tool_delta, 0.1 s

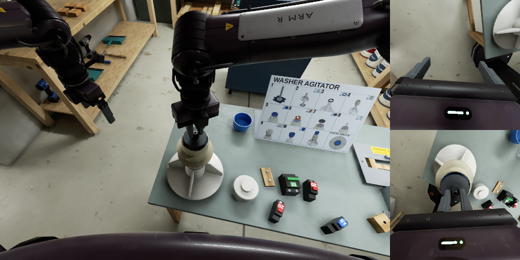R 2 433 303, 0 100 1, 92 0 39, 20. L -315 442 389, 0 100 0, 84 0 -54, 110. Base. Camera 1463, 0 81 58, 100 0 0

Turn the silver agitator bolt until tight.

R500501502501499469500 L500500500500500500500 B500500500
